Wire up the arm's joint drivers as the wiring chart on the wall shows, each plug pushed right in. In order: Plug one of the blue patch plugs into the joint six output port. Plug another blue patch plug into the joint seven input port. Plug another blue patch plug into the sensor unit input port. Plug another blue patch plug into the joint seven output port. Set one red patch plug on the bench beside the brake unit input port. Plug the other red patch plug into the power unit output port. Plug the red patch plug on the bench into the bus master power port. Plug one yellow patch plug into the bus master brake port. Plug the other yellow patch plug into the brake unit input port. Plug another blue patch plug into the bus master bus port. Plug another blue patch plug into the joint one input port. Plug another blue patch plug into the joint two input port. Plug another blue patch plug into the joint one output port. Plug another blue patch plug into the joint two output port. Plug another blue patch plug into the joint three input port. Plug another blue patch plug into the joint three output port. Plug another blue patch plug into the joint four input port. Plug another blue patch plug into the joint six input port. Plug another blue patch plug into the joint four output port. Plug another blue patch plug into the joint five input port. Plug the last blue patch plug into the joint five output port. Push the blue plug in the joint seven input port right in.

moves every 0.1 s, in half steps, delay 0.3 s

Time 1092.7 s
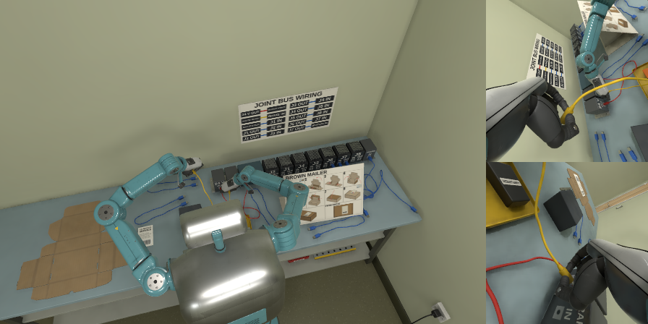C551 R466856487493594532402500479001t518534606i519557608m507544563e552802442 L433775460479594526422500437002t519466607i519444608m507455563e368743391

R503504502497498500500
R508510503494496498500
R515518506488492496500
R520524509483488496500
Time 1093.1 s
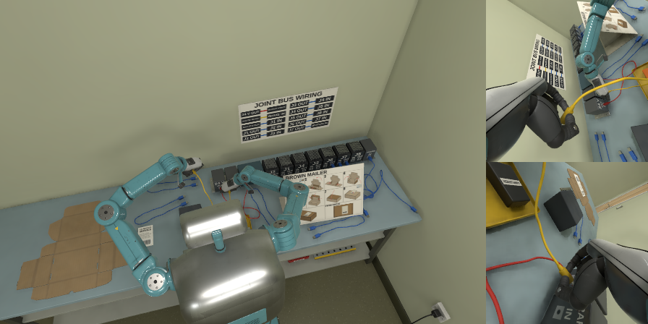C551 R466856487493594532402500479001t518534606i519557608m507544563e552802442 L433775460479594526422500438002t519466607i519444608m507455563e368743391

R525528510481486496500
R525528510481486496500
R522524511483488496500
R515518510487490498500
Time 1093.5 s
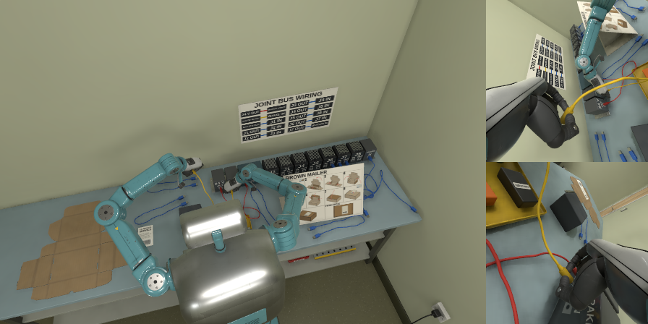C551 R470861488494597522404500472001t518534606i519557608m507544563e550803443 L433775460479594526422500438002t519466607i519444608m507455563e368743391

R509512509491494499500
R505506506
R500502503498500499500
hold
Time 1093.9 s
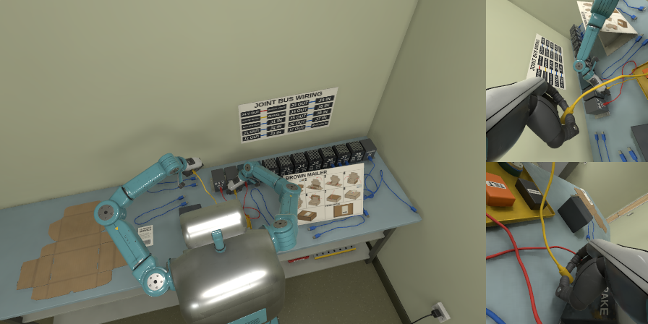C551 R474866490494599510407498464001t518534606i519557608m507544563e543804444 L433775460479594526422500438002t519466607i519444608m507455563e368743391

R500500500
hold
Lt499490495
R500502503
R501502506
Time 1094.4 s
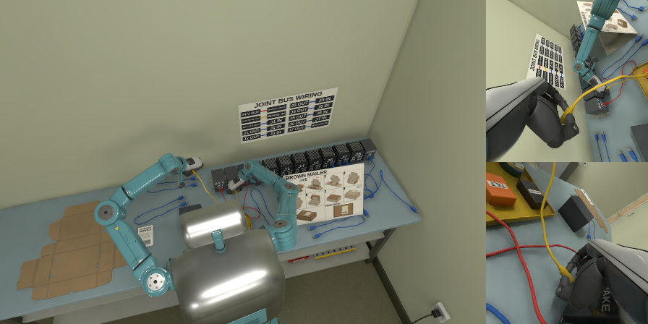C551 R474866491494599509407498464001t518534606i519557608m507544563e541804444 L433775460479594526422500438002t519466607i519444608m507455563e368743391

R499500509
R499500509
R497500508
R499498509
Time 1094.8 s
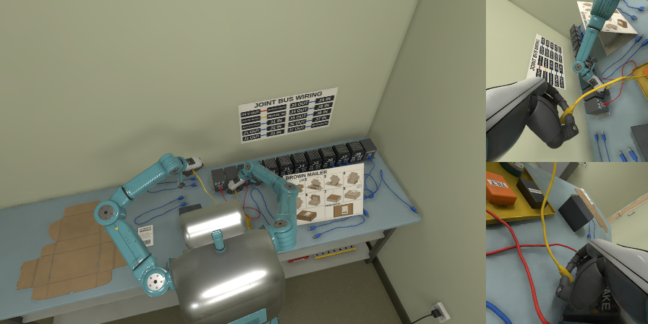C551 R475866491495599509407498464001t518534606i519557608m507544563e541804444 L433775460479594526422500438002t518466606i519443608m507455563e368743391

R499498512
R499498512
R497500510
hold
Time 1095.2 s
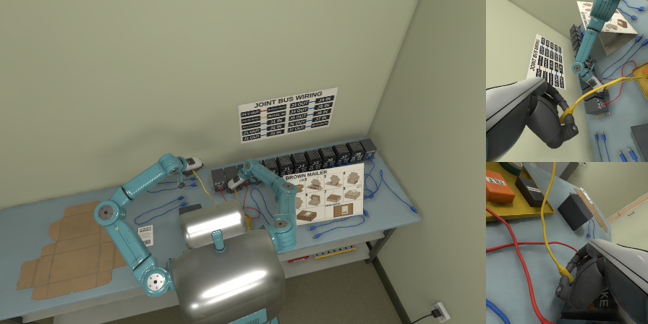C551 R474866492495599509407498464001t518534606i519557608m507544563e539804445 L433775460479594526422500438002t518466606i519443608m507455563e368743391

hold
hold
R501498506
R502498501
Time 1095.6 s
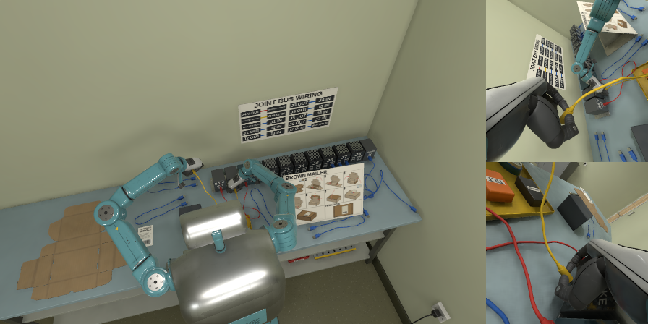C551 R474866493495599509407498464001t520534606i519557608m507544563e538804445 L433774460479594526422500438002t518466606i519443608m507455563e368743391

R501500496
R503502490
R502500487
R503500490
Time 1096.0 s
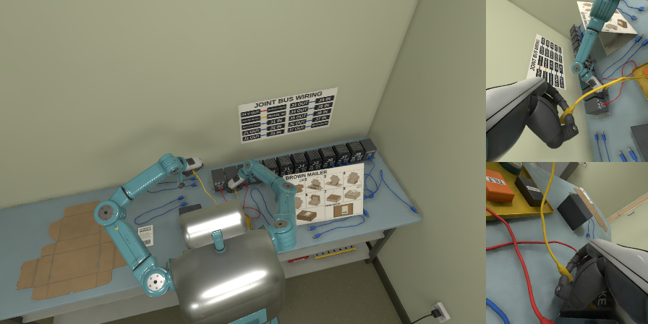C551 R474866493494599509407498464001t519534606i519557608m507544563e539804445 L433775460479594526422500438002t518466606i519443608m507455563e368743391

hold
hold
hold
R500500500502502501500
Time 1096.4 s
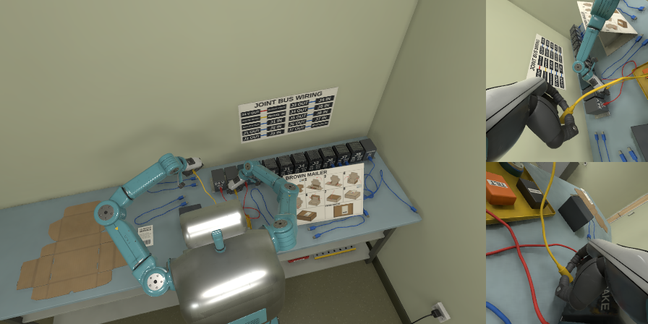C551 R475866491495599509407498464001t519534606i519557608m507544563e541804444 L433775460479594526422500438002t518466606i519443608m507455563e368743391

hold
R500498503503504500500
R500498503503504500500
R500498503504504501500
R499500504504504501500
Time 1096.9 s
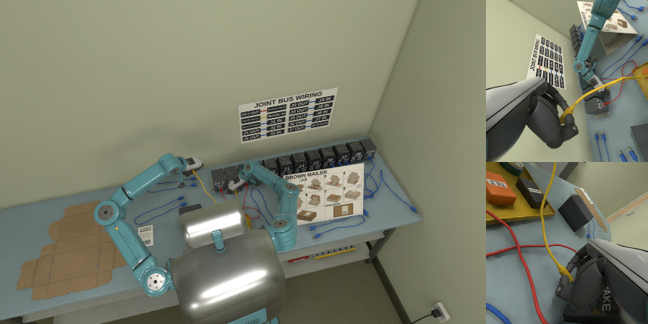C551 R474866491494599510406498465001t519534606i519557608m507544563e542804444 L433775460479594526422500438002t518466606i519443608m507455563e368743391

R500500507
R500500507
R499498509
R497498510
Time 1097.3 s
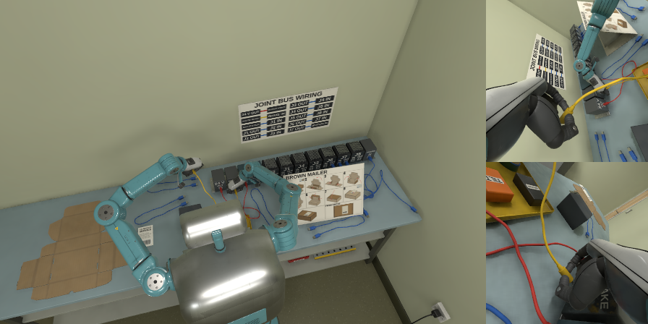C551 R475866491495599513405499468001t519534606i519557608m507544563e544804444 L433775460479594526422500438002t518466606i519443608m507455563e368743391

R497498508
R498500506
hold
hold
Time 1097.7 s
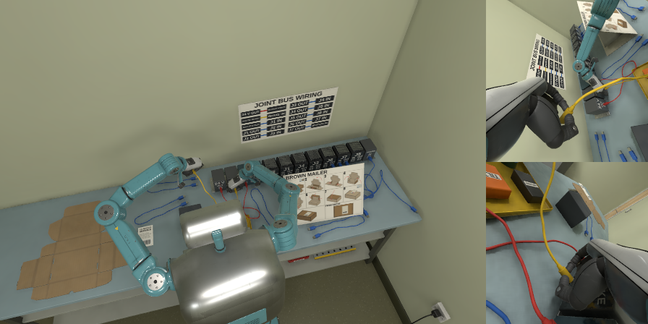C551 R474866493494599513405499468001t519534606i519557608m507544563e542804444 L433775460479594526422500438002t518466606i519443608m507455563e368743391

hold
Rt500516491i504483489m500501500
R500500503t501521487i505479485
R501500506500502500500
R499498509t501522486i505478484
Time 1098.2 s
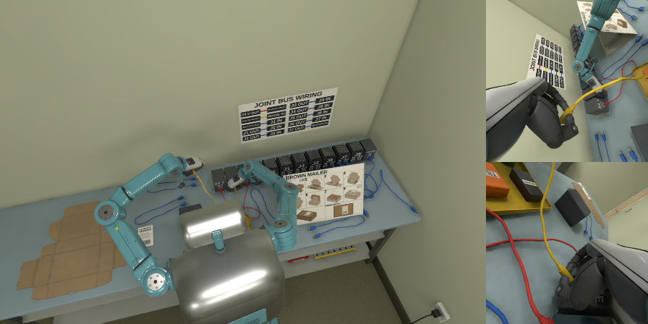C551 R474866494495599513405499468001t519534606i519557608m507544563e541804444 L433775460479594526422500438002t518466606i519443608m507455563e368743391

R498498513t502522486
R499496519502500501500
R498496523
R500496524504502501500
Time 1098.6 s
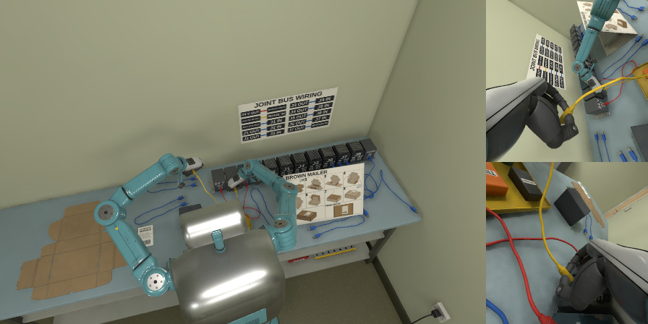C551 R474866495495599513405499468001t518535606i519557608m507545563e540804445 L433775460479594526422500438002t518466606i519443608m507455563e368743391

R500494524
R501494523
R502494526
R502494528
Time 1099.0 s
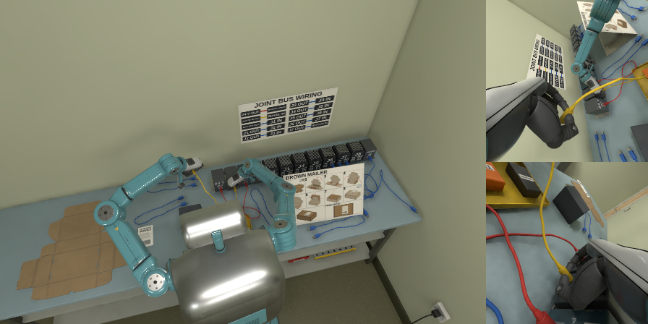C551 R473866497494599513405499468001t520535606i519557608m507545563e537804445 L433775460479594526422500438002t518466606i519443608m507455563e368743391

R501494530
R502494526
R504494522
R503494520
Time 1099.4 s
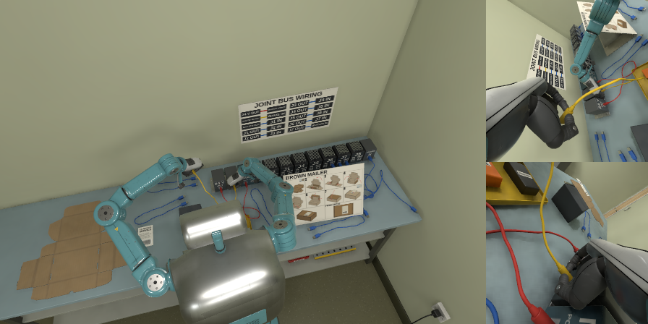C551 R473866499494599514405499468001t521536606i519557608m507545563e534803446 L433774460479594526422500438002t518466606i519443608m507455563e368743391

R504496512
R503496502497502500500
R502496501
hold
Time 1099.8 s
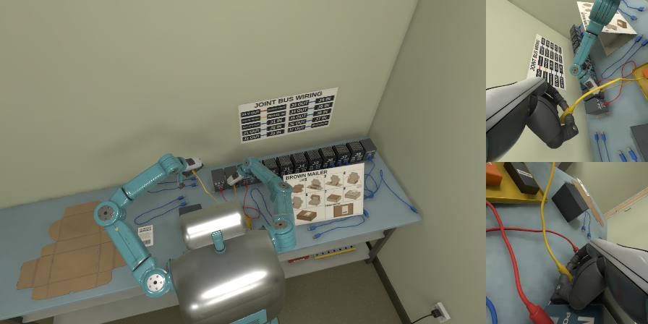C551 R473866500494599515405499468001t521536606i519557608m506545563e533803446 L433774460479594526422500438002t518466606i519443608m507455563e368743391

hold
R502498504t501517490i504482488
Rt500506497i501493497
Rt500499500i500500501
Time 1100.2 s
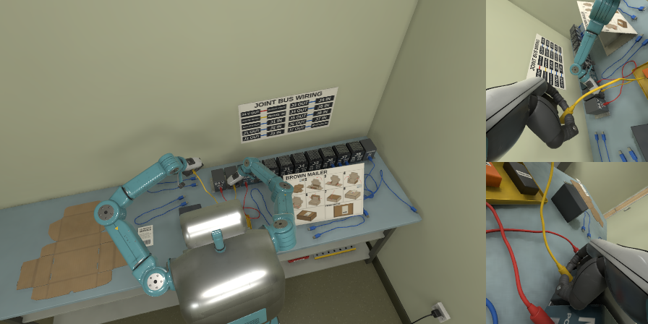C551 R473866499494599514405499468001t520535606i519557608m506545563e534803446 L433775460479594526422500438002t518466606i519443608m507455563e368743391

Rt500499500i500501500
Rt500498499i500502499
Rt500497500i500502499
Rt499494500i499506499m500499502
Ri499507499m500500503
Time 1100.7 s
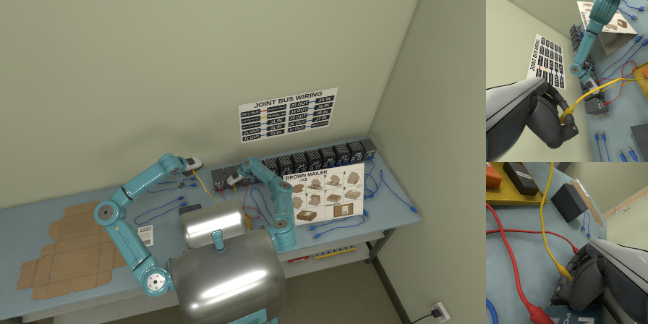C551 R473866499494599513405499468003t520534606i518559609m506545563e534803446 L433775460479594526422500438002t518466606i519443608m507455563e368743391

Rt498498500i499505499m500499506
Ri500501499m500499511
Ri500499500m500499510
R500500503506504499500m500501508
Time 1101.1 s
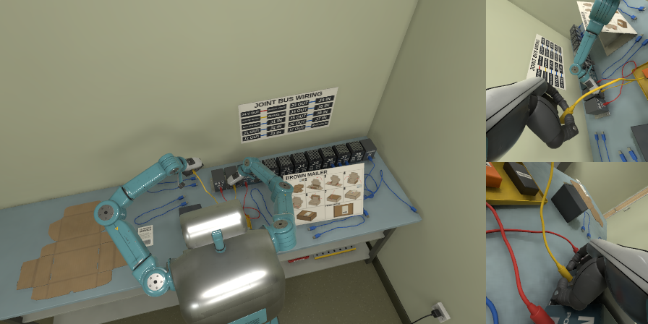C551 R473866499494599513405499468012t519528606i517565608m506545565e534803446 L433775460479594526422500438002t518466606i519443608m507455563e368743391

R500500500512508501500m499501507e538500495
R501500498518512503500
R501500498519514504500
R500500497518512505500m500501501
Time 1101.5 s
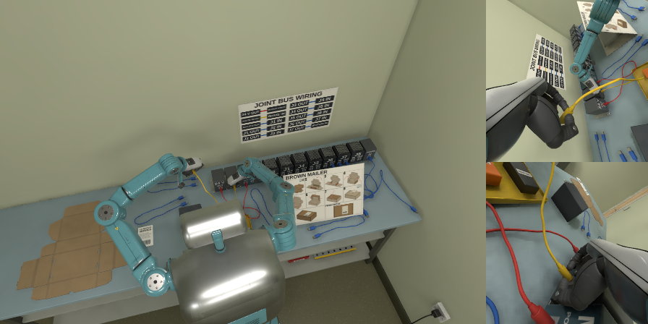C551 R473866499494598517405500470010t518529606i517565608m506543575e536803446 L433775460479594526422500438002t518466606i519443608m507455563e368743391

R501502496515508506500
R500500497m500501497
R501500498503502500500m500500496
hold
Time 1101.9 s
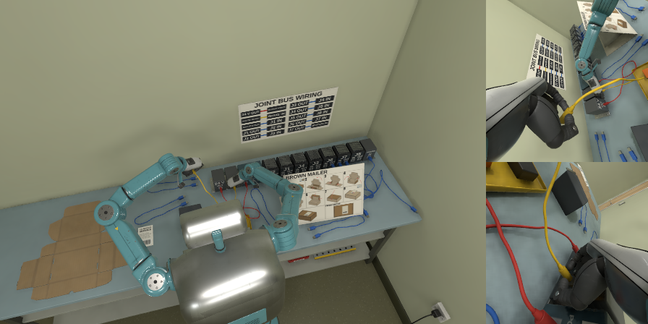C551 R473866499493595530402500478010t518529606i517565608m506544579e546804443 L433775460479594526422500438002t518466606i519443608m507455563e368743391

R500500500
Rt500502500i500497500m500499499
Rt500505500i501495500
Ri501495500
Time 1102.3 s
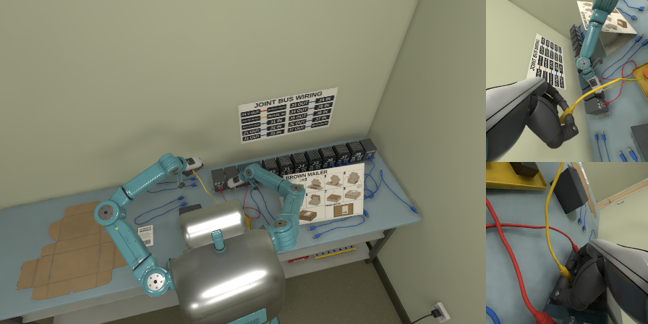C551 R473866499493594533402500480010t518529606i517565608m506544575e548805442 L433775460479594526422500438002t518466606i519443608m507455563e368743391

Ri501495500
Ri500495500
Rt500501500i500500499
Rt500498500i500498499
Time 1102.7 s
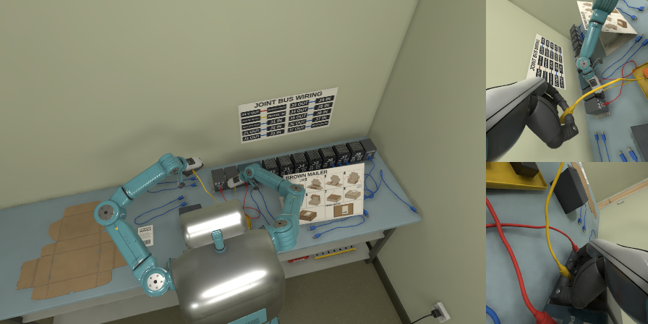C551 R473866499493594533402500480004t518533606i518561608m506543574e548805442 L433775460479594526422500438002t518466606i519443608m507455563e368743391

Rt500503497i501494496m500500498
Rt501507496i502490495m500500497
Rt501509495i502489494
Rt501510496i502488494m500500497
R502500501m500500497
R502498504m500500497
R503498507502500501500t501510495m500500497
R503496510m500500497
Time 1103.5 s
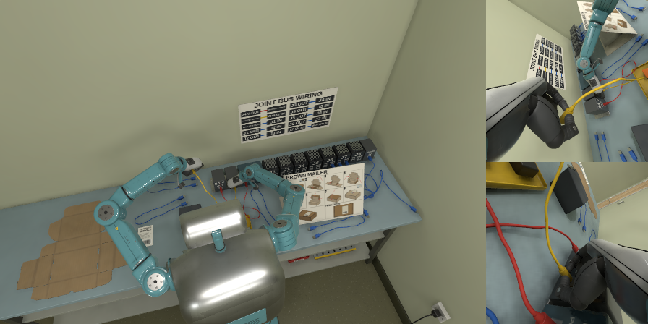C551 R473866499493594533402500480002t518534605i518559608m506543571e548805442 L433775460479594526422500438002t518466606i519443608m507455563e368743391

R505496511
R505494511m500500497
R505494511
hold
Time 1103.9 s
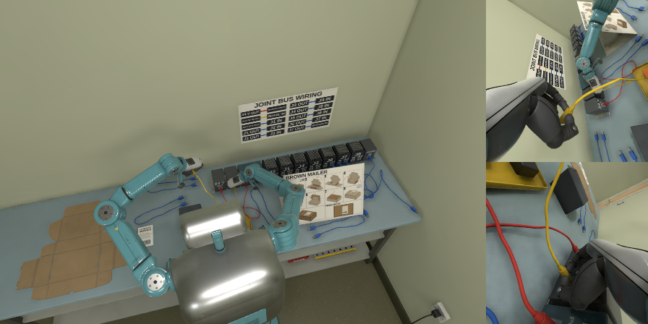C551 R473865499493594533402500479001t518534606i518559608m506543567e548805442 L433775460479594526422500438002t518466606i519443608m507455563e368743391

Rm500501498
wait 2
R504494508
R505494506
R508494503
R508494499
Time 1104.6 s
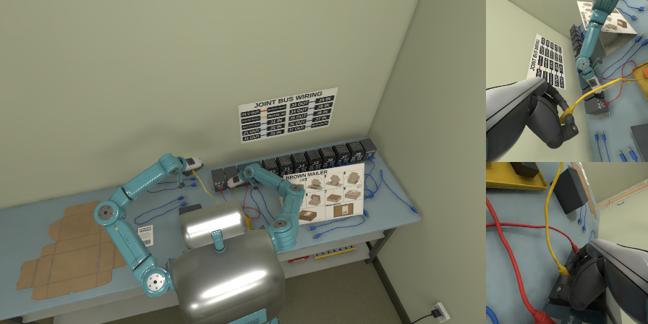C551 R473865500493594533402500479002t519535606i518559609m506544563e548805442 L433775460479594526422500438002t518466606i519443608m507455563e368743391

R508494496
R509494494t500508495i503486491m500501499
R509494491
R509494491
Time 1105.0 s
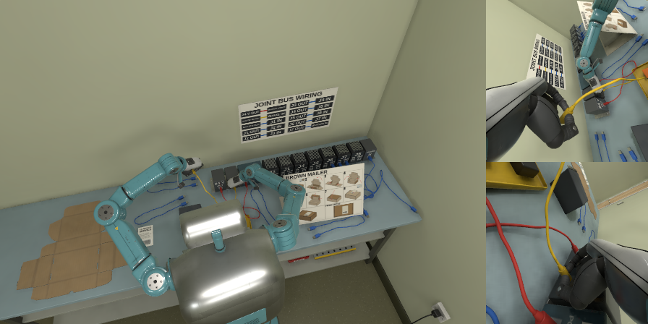C551 R473865499493594533402500479001t518535606i518560609m506544563e549805442 L433775460479594526422500438002t518466606i519443608m507455563e368743391

hold
R508500496t502507497i503486490
Rt502506497
hold
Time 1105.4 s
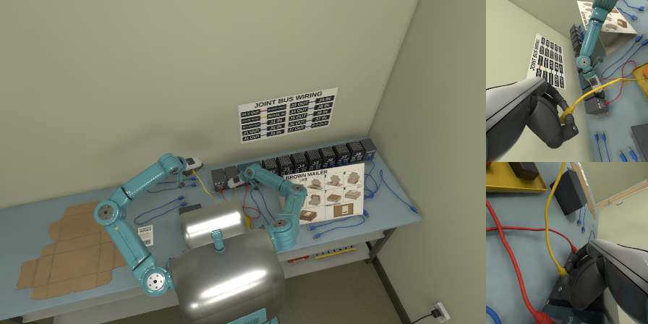C551 R474864498493594534402500480001t517537605i518560610m506545562e550804442 L433775460479594526422500438002t518466606i519443608m507455563e368743391

hold
hold
R506504499 Lt501490496
R504506498
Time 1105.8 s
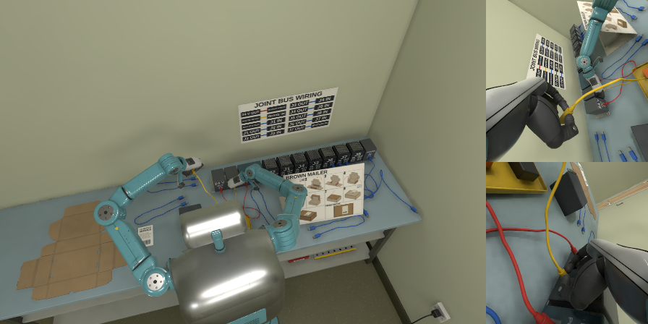C551 R474864498493594534402500479001t517537605i518559609m506545562e551804442 L433775460479594526422500438002t518466606i519443608m507455563e368743391

R502506497
hold
hold
R504506498t501509496i503485490m500500501
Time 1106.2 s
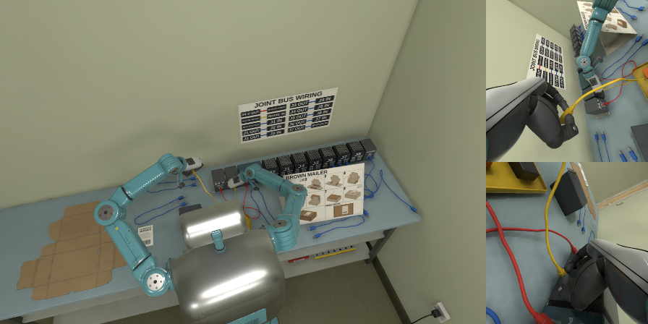C551 R473864498493594534402500480001t517536605i518559609m506545562e550804442 L433775460479594526422500438002t518466606i519443608m507455563e368743391

Rt503517491i505479484
R504506501t503519489i505478482
R504506505t503520489i505476482
R503504510
R502504514
R503504520502502501500t503521488
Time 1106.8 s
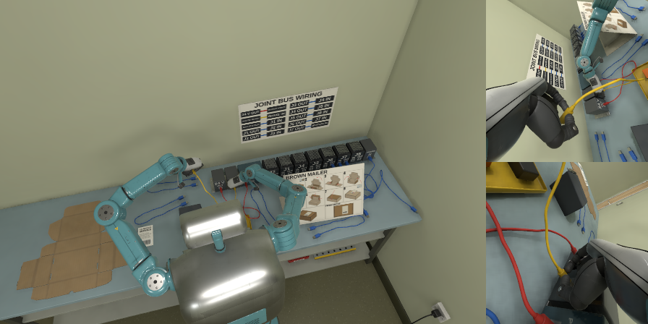C551 R473864498493594534402500480001t517536605i519558608m506545563e550804442 L433775460479594526422500438002t518466606i519443608m507455563e368743391

R504506522
R504506525503502500500
R505506528t502522485i505479485m500500499
R500508517t501517490i503485491
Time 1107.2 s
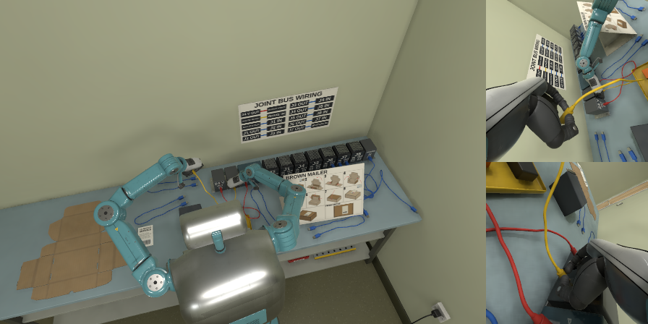C551 R473864498492594533402499479001t519535606i519557608m506545563e549805442 L433774459479594526422500438002t518466606i519443608m507455563e368743391

R501508520m501500500
R501508520500504500500t501517489
R502510518t502518488i504483489
R500512507498504499500
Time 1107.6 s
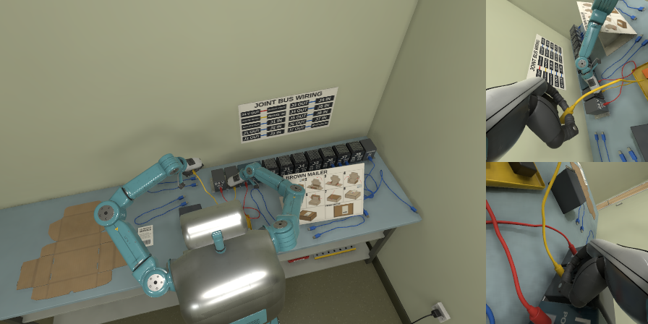C551 R473863501492594534402500479000t519541603i520550604m506545562e548804443 L433774459479594526422500438002t518466606i519443608m507455563e368743391

hold
R500514507496502499500t502516489i504485490m501501499
Rt501512492i503489493m501501498
Rt500508495i502493496m501501497
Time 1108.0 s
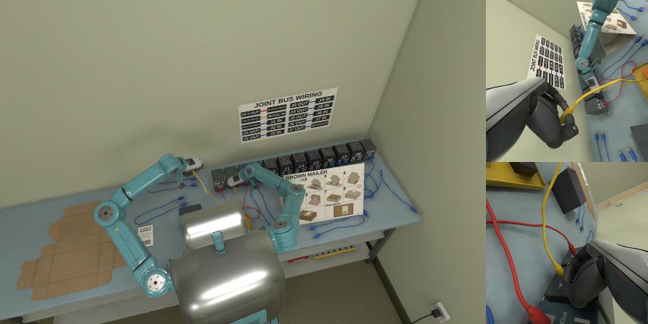C551 R473863501492593535402500479000t519541604i520550605m506545562e548804442 L433774459479594526422500438002t518466606i519443608m507455563e368743391

R500502503500500500500t500503497i501497498
R500502503t499499500i500501501m500501498
Rt499496501i500504503m500501500
Rt499496501m500499504
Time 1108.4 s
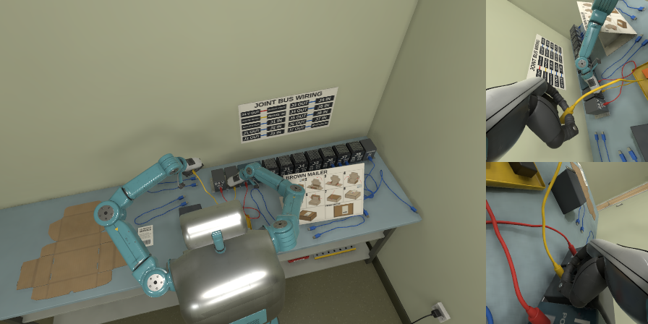C551 R473863501492594534402500478000t519541604i520550604m506546561e548805443 L433774460479594526422500438002t518466606i519443608m507455563e368743391

Rm500498506
Rt500505497i500498499m500498506
Rt501510495i501494497m500499505
R498502499497502500500t500504498i500500499m500500505
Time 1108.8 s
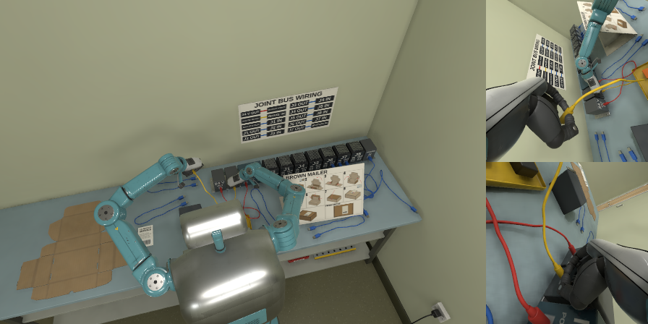C551 R473863501492593535403500478000t518537605i520551605m506546560e548804442 L433774460479594526422500438002t518466606i519443608m507455563e368743391

R499500494496504499500t500492502i498511503m500500504
R501498491495504497500t499486503i496519504m500500508
R501496491497502498500i497517503
R500496493t499491502i498510501
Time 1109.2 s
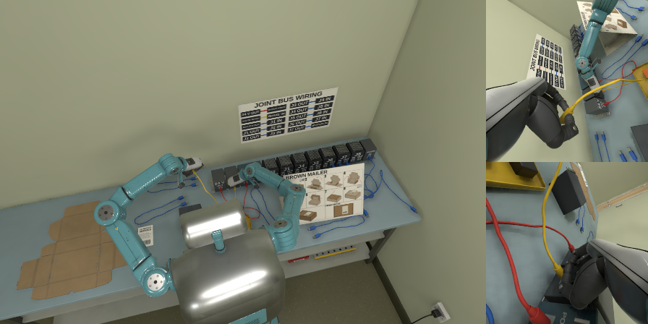C551 R473863500492594534402499478000t518540603i521550604m506544566e549804442 L433775460479594526422500438002t518466606i519443608m507455563e368743391

Rt500497501i499503500
Rt500499500i499500500
Ri500499500
hold
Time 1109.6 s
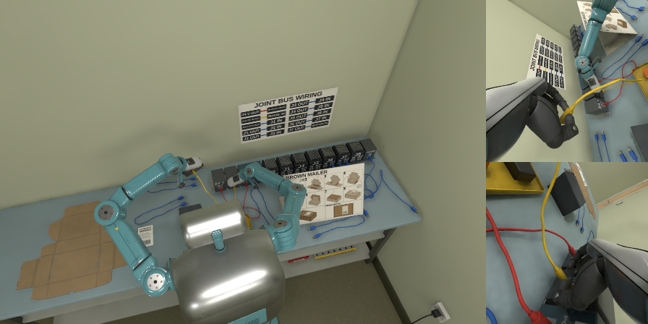C551 R473862499493594533402500480015t517526606i518569608m506543574e550804442 L433775460479594526422500438002t518466606i519443608m507455563e368743391

R500504500t500501500i500499500
R501508498
R500514497
R500516497
R498514499
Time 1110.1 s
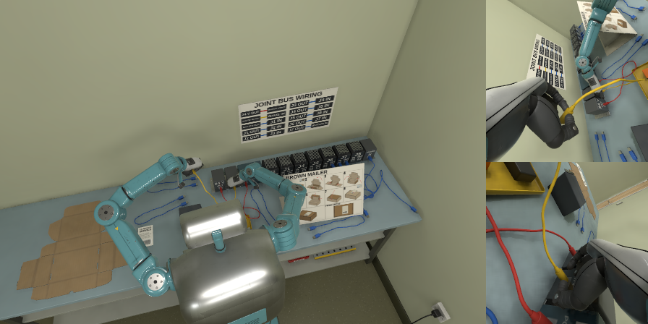C551 R473863499493594532402500480015t517526606i517568608m506544574e550804442 L433775460479594526422500438002t518466606i519443608m507455563e368743391

R500508500
hold
hold
Ri500499500
